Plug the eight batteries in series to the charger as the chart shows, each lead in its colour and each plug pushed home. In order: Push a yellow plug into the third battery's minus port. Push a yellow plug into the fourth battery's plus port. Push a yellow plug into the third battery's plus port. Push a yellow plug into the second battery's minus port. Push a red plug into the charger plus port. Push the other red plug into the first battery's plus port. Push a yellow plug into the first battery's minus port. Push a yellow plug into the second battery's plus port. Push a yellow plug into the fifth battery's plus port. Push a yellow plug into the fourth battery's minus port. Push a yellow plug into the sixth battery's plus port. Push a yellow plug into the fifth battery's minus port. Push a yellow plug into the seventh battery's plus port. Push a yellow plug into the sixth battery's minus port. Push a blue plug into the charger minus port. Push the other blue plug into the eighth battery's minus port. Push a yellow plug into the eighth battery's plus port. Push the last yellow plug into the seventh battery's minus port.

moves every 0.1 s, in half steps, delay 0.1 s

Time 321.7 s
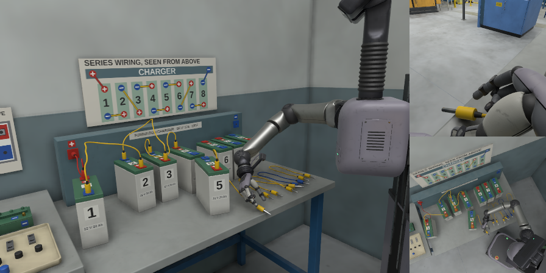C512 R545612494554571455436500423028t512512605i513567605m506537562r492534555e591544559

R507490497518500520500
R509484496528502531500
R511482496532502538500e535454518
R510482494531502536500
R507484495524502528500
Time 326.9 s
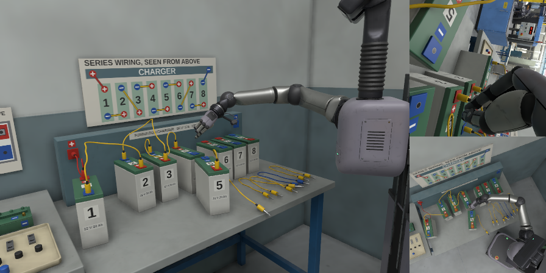C512 R489561540433572519472500404000t512534604i514543605m505537557r492535551e597524560

hold
Ri501497499
hold
hold
hold
R520488494500500498500t500501499i500500499
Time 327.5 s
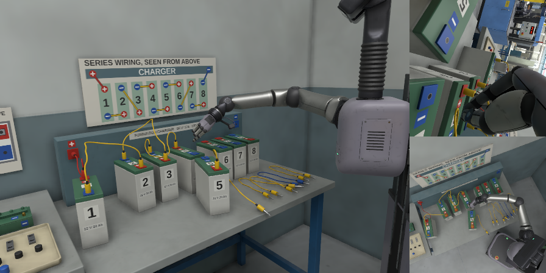C512 R487564542432570520471500404000t512534604i515543605m505537557r492535551e595526560

R540482487497500495500t500491500i499510501m500500502r500499502e532496513
R569488466493504486500t500481500i498521501m500500504r500499504
R590504449486508472500t500478500i498523500m500500505r500499504
R603530427481512459500t500484500m500500502r500500503
R607552416475514449500t500492500m500500502
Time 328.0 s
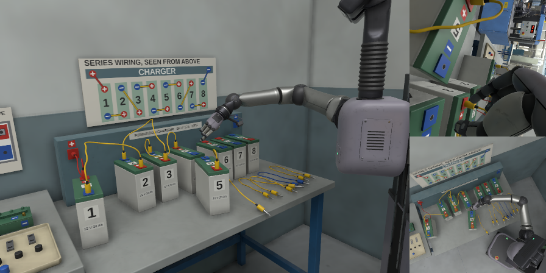C512 R498563537439577519469498405021t512516604i513563606m505537561r492534554e602524562

R607568407472516442500r500500501
R608574406471518440500
R610576406471518438500t500501500i500499500e508502502
R610576406471518438500i500499500
R610576406471516440500
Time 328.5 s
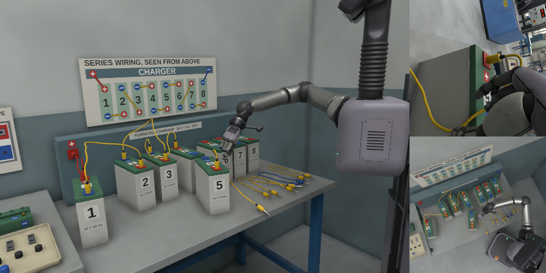C512 R521577519475597507457495410028t512511604i513567605m505537563r492534556e607521563

R608578406471516440500
R606582405471516440500
R598588410472516442500
R573596422478514454500
R545602438485510468500e453542491
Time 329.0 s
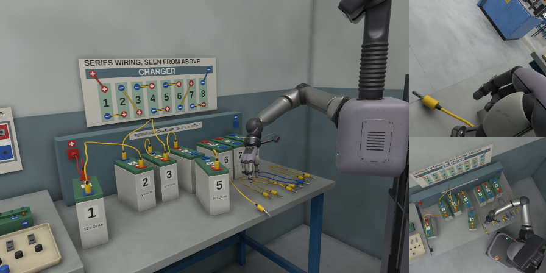C512 R543594500515598488445498416027t512512604i513567605m505537563r492534556e605524563

R520590457490506481500
R504570474
R499542485
R497522493500500498500
R499508496
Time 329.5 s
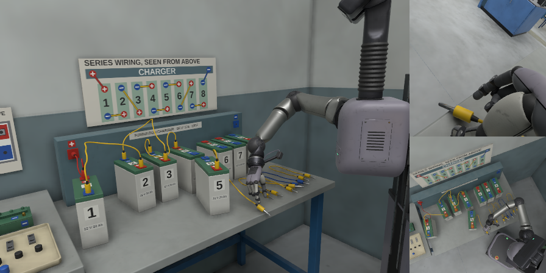C512 R547609493526595481442500418027t512512604i513567605m505537563r492534556e597531562

hold
hold
hold
R491514494498502500500t500504500i500496500
R482530488495504497500t500505500i500495500
R482536488i500495500
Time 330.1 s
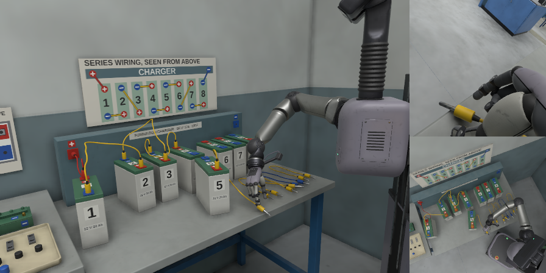C512 R547610492526595481442500418026t512513604i513566605m505537563r492534556e596532561

R490532491t500504500i500495500
Rt500504500i500495500
Ri500495500
R500502498t500504500i500495500
Rt500504500i500495500
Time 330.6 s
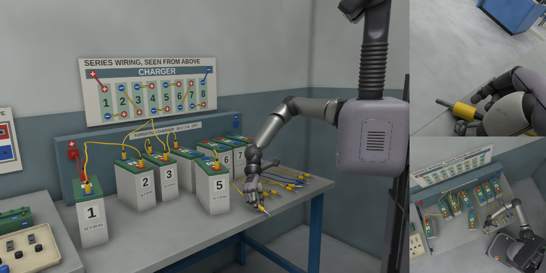C512 R545616491528594479441499419016t513519604i513558605m505537563r492534556e592535560

Rt500504500i500495500
Rt500504500i500495500
Rt500504500i500495500
Rt500504500i501495500
R500498498t500505500
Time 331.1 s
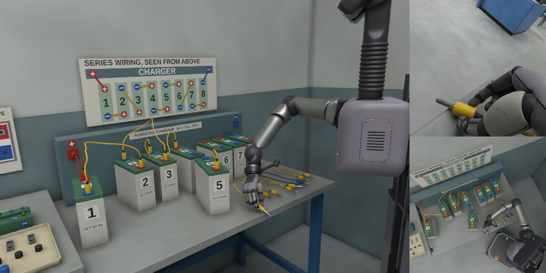C512 R544616491527594479441499419007t513524604i513551606m505537563r492534556e592536560

R500494498t500505499i501494498m500500499r500500499
R503482497t501511497i502489496m500500497r500500498
R503464497t502515494i503484493
R505432497502500500500m500500497r500500497
R500402500505498505500t502516495i502484494m500500497
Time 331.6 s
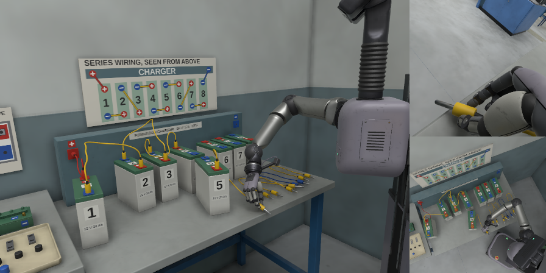C512 R545614491527594479441499419004t513526605i514549605m505537560r492534554e593534560

R483376512511494517500r500500498
R463364528516490530500m500500497r500500498e543442508
R438366547521486544500
R422374562525484553500m500500497r500500498
R409386574528484558500
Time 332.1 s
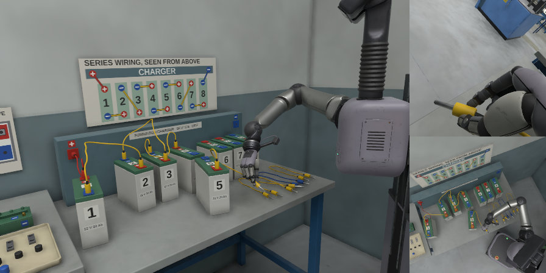C512 R539591495515598487445497417004t513526604i514549606m506537556r492534551e600523561

R403396583530484558500m500500498r500500498
R400404588530484558500
R397410591530482558500
R394418595530482558500m500501499r500501499
R391426598530484556500
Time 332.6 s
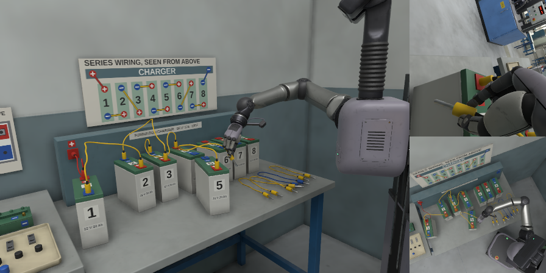C512 R519570512475597505457494410004t513526604i514549606m506537554r492534549e604518562

R391434602528484556500
R390446604529486554500
R400478598524488547500t503516495m500500499r500501499
R415510587520490537500
R438532564513494525500
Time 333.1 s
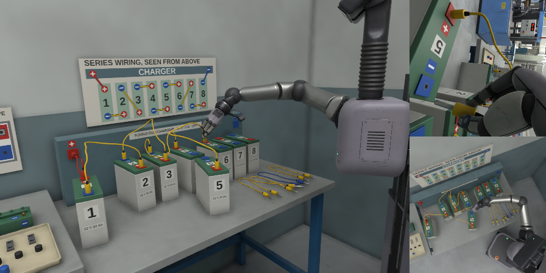C512 R496558533441579517469498405005t513526604i514549606m506538553r492535548e599520561

R462540543
R481530520
hold
R500506500502500502500
hold
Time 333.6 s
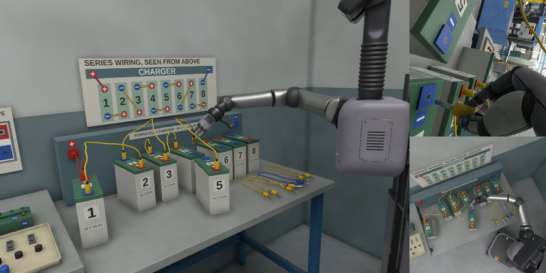C512 R487563542432571520472499404005t513526604i514549606m506538552r492536547e595526560

hold
hold
R500498498
hold
hold
R501502494499500496500e496506499
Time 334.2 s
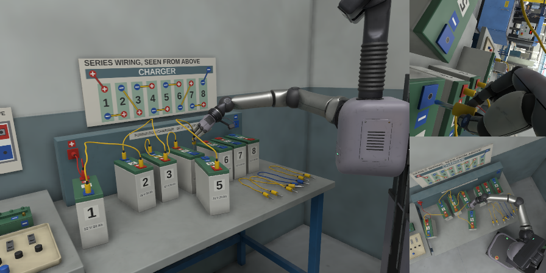C512 R487564542432570520472500404005t513526604i514549606m506538552r492536547e595527560

R502506492500500492500
R502512492
R501516494499500496500
R502516498
R502514500
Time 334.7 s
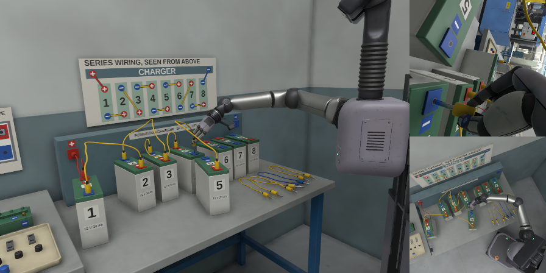C512 R487566541434573519472500404005t513526604i514549606m506538552r492536547e594527560

R502516500
R502520498
R502522498
R502522498
R500520498
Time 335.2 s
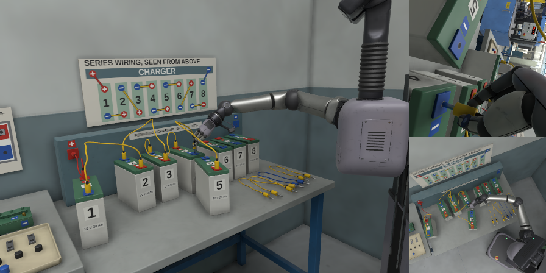C512 R488569542434573519472500404005t513526604i513549606m506538552r492536547e594529560

hold
hold
hold
hold
hold
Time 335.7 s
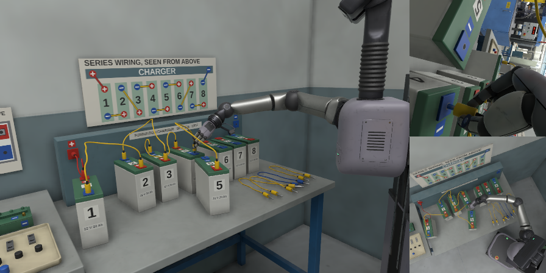C512 R488571542434573519472500404005t512526604i513549606m506538552r492536547e594530560

R500504500499500496500t503511497i502489496
R500500500499500494500t501503499i501497499
R498496502498500491500t500499500i500501500
R496488501498500489500t500497500i500502500
R494476501498500489500t500496500i499503500
R496464499498500489500t500495500i499504500m500500501
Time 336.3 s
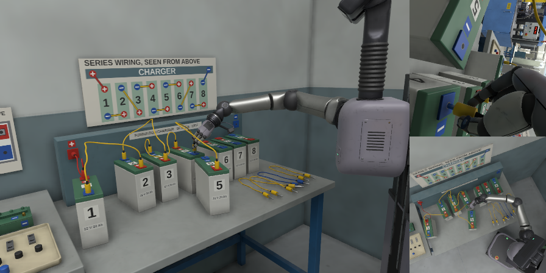C512 R487570542438576518472500404008t512524604i514552606m506538552r492536547e593529559

R498468498i499507499m500500502r500499504
R500478498499500496500t500498500i499505499m500499506r500498505
Ri500503500m500498505r500498507
R500494498m500499506
Rm500499503r500500503
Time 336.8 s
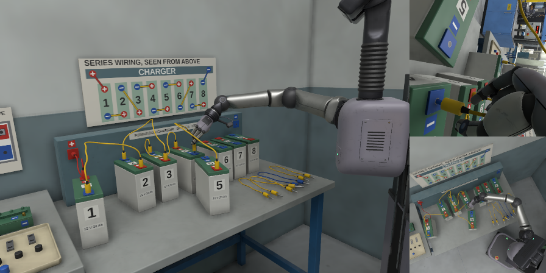C512 R487566542441579518472500404014t512520604i512558605m506536558r492534553e591526558

Rt500501500i500499500
Rm500500502r500500501
hold
Rt500505500i500494500m499501502
R500500498498500498500
R500500498497500493500t500505500i500493500
R498500498498500491500t500504500i501493500
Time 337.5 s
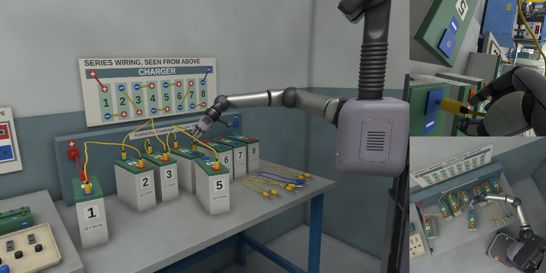C512 R487566542441579518472500404009t512524604i513554606m505536562r492534555e591526558

R498498498498500491500t500504500
R498498498498500491500t500504500
R500500498498500491500t500504500
R500502498497500493500t501504499i501494498
R501504496t501508497i502489496m501500498r500500498
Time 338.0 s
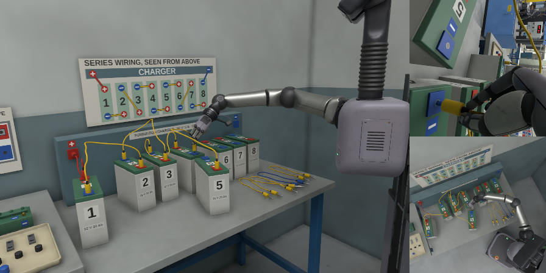C512 R487566542446583516472500404000t513530605i514548606m505536562r492534555e588526556

R501510496t501511496i502486495m501500497
R500516498r500500497
R500522498m500500497
R500526500m500500497r500500498
R500530500r500500498
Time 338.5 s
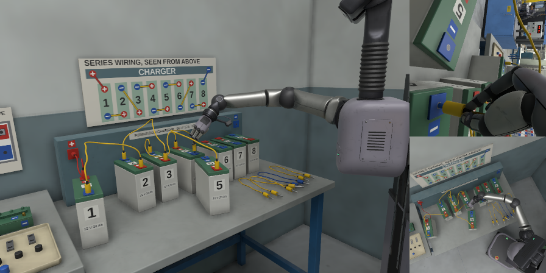C512 R487567542447583515472499404000t511531604i514545605m506537559r492534553e588526556

R500534502
R500538502t503510497m500500497r500500498
R498534502
Rt503509497i502489496r500500498
R500522500m500501498r500501498
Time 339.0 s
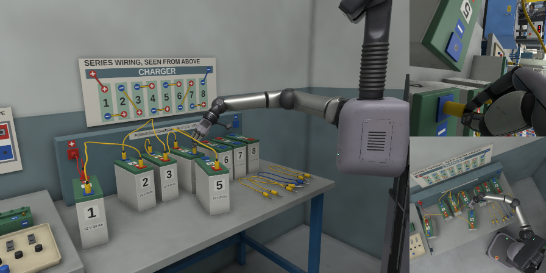C512 R487570542446583515472499404000t510530604i514545605m506537555r492534550e588528556

Ri502490496
hold
Ri502490496r500501499
Rt504511497i502489496
hold
Rr500501499
R500512502t503506498i501495498m500500501r500500501
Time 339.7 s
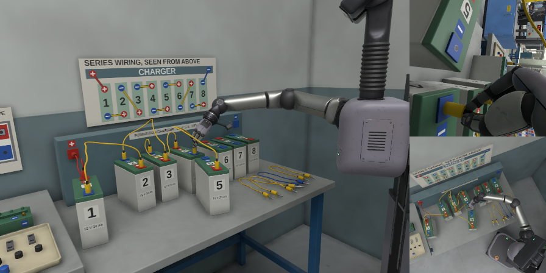C512 R487570542446583515472499404000t510530604i514544605m506538553r492536547e588528556

R502498500t503494500i500508500m500500502r500499504
R511470498t503484500i499520500m500498506
R526436494t502482501i499522500m500499507r500498506
R548396498500500502500i499518500r500499505e547460519
R568376507497500503500t500494500i500507500m500501504r500499504e568462526
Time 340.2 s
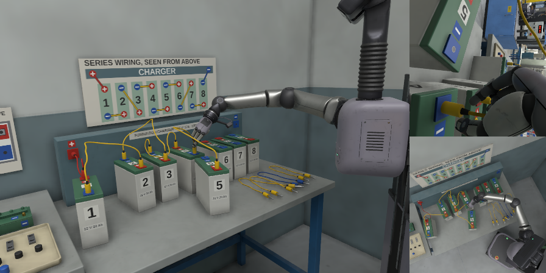C512 R488567542447584515472500404017t513518604i513560606m506536558r492534551e589526557

R583368525494500509500i500501500e583472531
R590370539491500512500r500500501
R596372548486500517500
R599380551480500518500
R599426543468502507500
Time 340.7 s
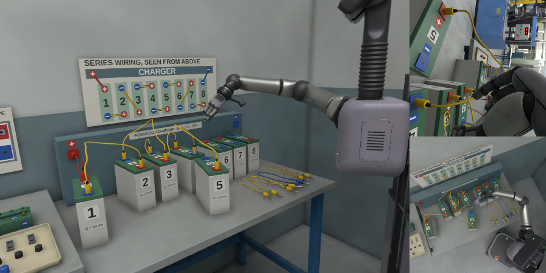C512 R503542547442581512472493404027t513512604i513567605m506537562r492534556e605520563

R598486530451504489500
R588552510441506472500
R576598491437506461500
R571624475439506451500
R573632467443506446500
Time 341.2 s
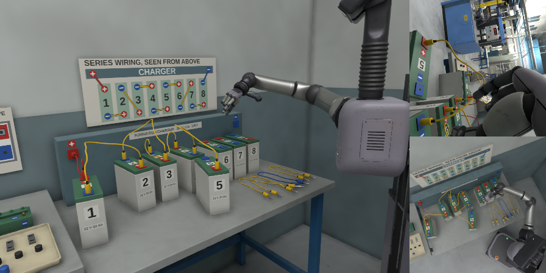C512 R522540552448585488467467412027t513512604i513567605m506537562r492534556e621526566

R576632462450508439500
R582630457458508433500
R584628454465510427500
R589626451471512422500
R592624449475514419500
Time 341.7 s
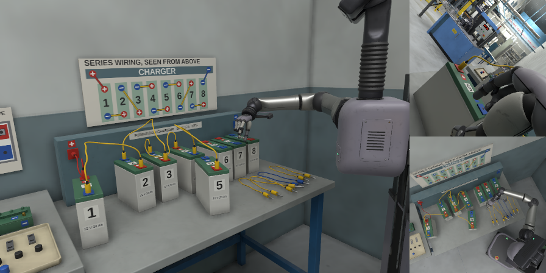C512 R539567544484590459445458428027t513512604i513567605m506537562r492534556e628533567

R592622447477516419500
R592622447481518422500
R588624448482520426500
R573624457487516440500
R554622469492514455500
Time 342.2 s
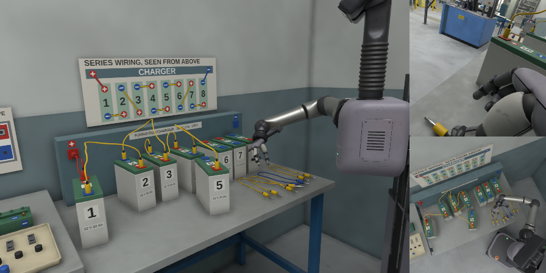C512 R558592533526579445421485441027t513512604i513567605m506537562r492534556e633538567

R533604481496508472500e473516500
R519580490e475518501
R507550495499502494500
hold
R500510498
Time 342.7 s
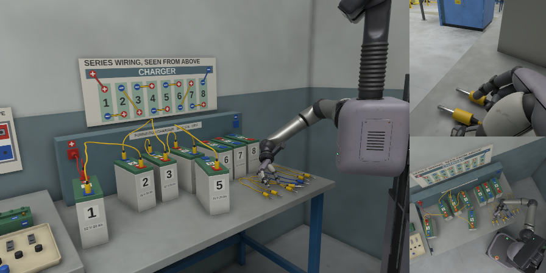C512 R566611529538570440416500446027t513512604i513567605m506537562r492534556e629541567

hold
hold
hold
R497514485503500503500t500505500i500495500
R495526476503502503500
R495532476503502503500t500505500i500495500
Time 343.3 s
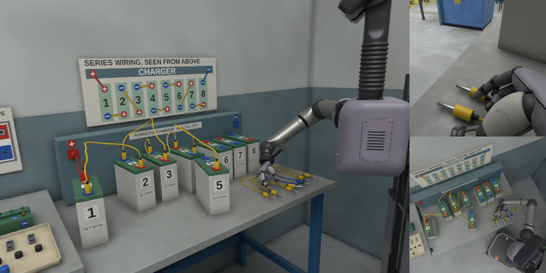C512 R566613529538570440416500447026t513513604i513566605m506537562r492534556e628541567

R497526485t500504500i500495500
R497518493t500504500i500495500
Rt500504500i500495500
Rt500504500i500494500
R500500498t500504500i500494500
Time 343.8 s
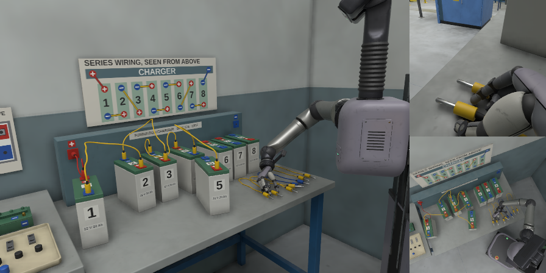C512 R565618526537571440415500447015t513520604i513558606m506537562r492534556e625542567

Rt499504500i500494500
Rt499504500i500494500
Rt499504500i500494500
Rt499505500i501494500
R500498498t500505499i501494498
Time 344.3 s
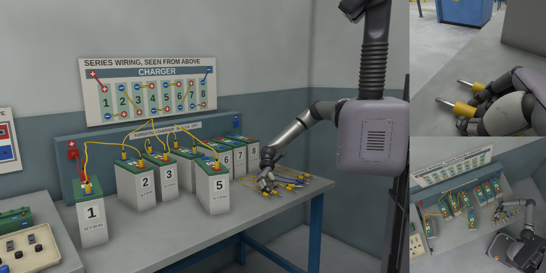C512 R565618526537571440415500447008t513524605i513550606m506537562r492534556e625542567

R500494498t500513496i502487495m500500498r500500498
R501484496t502520492i504480490m500500497
R501466496t501513496i502488495r500500497
R501438494503498503500t501510497i502491496m500500497
R500408492507496506500r500500498
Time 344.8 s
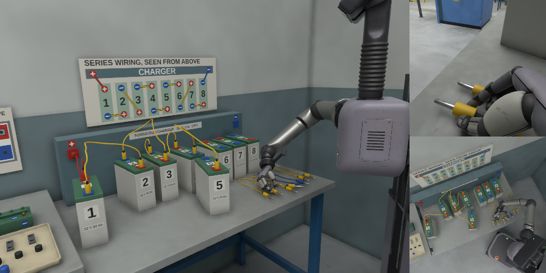C512 R565616526537571440415500447005t513525604i513548605m506537560r492534554e627542567

R495378497513492513500t501511497i502489496m500500497r500500498
R487360503520488521500t502514496i502487495r500500498
R477350513530482529500t502516495i502485494m500500497r500500498
R469348520539478538500t502518494i503483493r500500498
R461348526546476543500t502520493i503481492m500500498r500500498
